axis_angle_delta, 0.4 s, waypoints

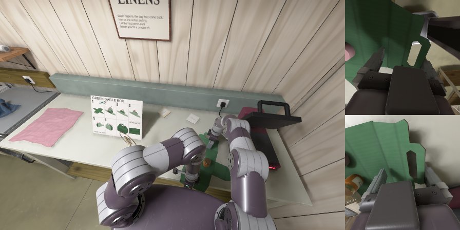R 557 -194 30, -3 6 -100, 95 -30 -5, 94. L 241 -59 39, -3 -5 -100, -96 29 1, 94. Base. Camera 21 11 871, 67 11 -74, 16 -99 0

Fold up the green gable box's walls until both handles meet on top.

right position: -4.1 0.3 6.0; rotation: 0.15 0.22 0.96 7.1; gripper: 9.4
left position: 4.3 -1.3 6.0; rotation: -0.12 -0.78 0.62 1.5; gripper: 8.0
base: 0.0 0.0 0.0
